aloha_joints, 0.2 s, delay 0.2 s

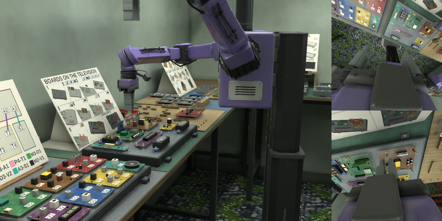R joints 80 44 96 103 -61 -111 106, 496 -159 922, 0 0 -100, -21 -98 0, 13. L joints 153 41 66 93 10 -139 102, 407 196 1287, 0 0 -100, 0 -100 0, 94. Torso joints 749. Base. Camera 133 1513 1275, 12 -97 -21, -99 -13 1
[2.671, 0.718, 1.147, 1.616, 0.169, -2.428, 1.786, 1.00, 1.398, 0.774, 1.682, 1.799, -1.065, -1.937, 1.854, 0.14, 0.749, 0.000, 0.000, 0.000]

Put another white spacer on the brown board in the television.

[2.671, 0.718, 1.147, 1.616, 0.169, -2.428, 1.786, 1.00, 1.380, 0.773, 1.672, 1.794, -1.096, -1.910, 1.837, 0.00, 0.749, 0.000, 0.000, 0.000]
